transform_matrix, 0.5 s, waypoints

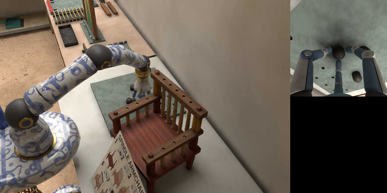R 594 218 48, -1 0 -100, -51 86 1, 43, tips 0 -29 146, 25 14 146, -26 15 146. Base. Camera 228 -773 1064, 26 68 -68, 93 -37 -1
matrix: -0.862 -0.507 -0.014 0.594 -0.507 0.862 -0.001 0.218 0.013 0.007 -1.000 0.048; gripper: 0.043; thumb: 0.000 -0.029 0.146; index: 0.025 0.014 0.146; middle: -0.026 0.015 0.146
base: 0.000 0.000 0.000

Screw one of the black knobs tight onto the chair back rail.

matrix: -0.862 -0.507 -0.012 0.594 -0.507 0.862 0.000 0.218 0.011 0.006 -1.000 0.044; gripper: 0.027; thumb: 0.000 -0.021 0.146; index: 0.017 0.010 0.147; middle: -0.020 0.011 0.146
